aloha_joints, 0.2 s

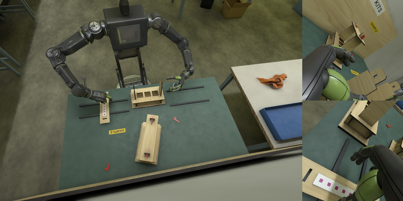R joints 68 68 -78 94 115 -64 -65, 437 -293 90, -2 0 -100, 15 99 -1, 84, tips 15 -3 125, 24 96 125, 6 96 125, -10 40 66, -21 39 60. L joints 15 50 -18 93 139 -45 4, 486 199 195, -10 -99 0, -99 10 0, 72, tips 15 -3 124, 24 -90 126, 6 -90 125, -10 -40 66, -22 -39 59. Torso joints 440. Base. Camera 987 -120 1050, -42 16 -89, 28 96 4
[0.261, 0.876, -0.320, 1.622, 2.426, -0.784, 0.064, 0.75, 0.015, -0.003, 0.124, 0.024, -0.090, 0.126, 0.006, -0.090, 0.125, -0.010, -0.040, 0.066, -0.022, -0.039, 0.059, 1.183, 1.183, -1.359, 1.636, 2.006, -1.125, -1.140, 0.88, 0.015, -0.003, 0.125, 0.024, 0.096, 0.125, 0.006, 0.096, 0.125, -0.010, 0.040, 0.066, -0.021, 0.039, 0.060, 0.440, 0.000, 0.000, 0.000]

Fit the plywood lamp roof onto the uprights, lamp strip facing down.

[0.261, 0.875, -0.319, 1.621, 2.426, -0.785, 0.063, 0.75, 0.015, -0.003, 0.125, 0.024, -0.091, 0.126, 0.006, -0.091, 0.125, -0.010, -0.040, 0.066, -0.021, -0.040, 0.059, 1.168, 1.173, -1.407, 1.588, 2.019, -1.106, -1.240, 0.87, 0.015, -0.002, 0.124, 0.024, 0.097, 0.125, 0.006, 0.096, 0.125, -0.010, 0.040, 0.066, -0.021, 0.039, 0.060, 0.440, 0.000, 0.000, 0.000]
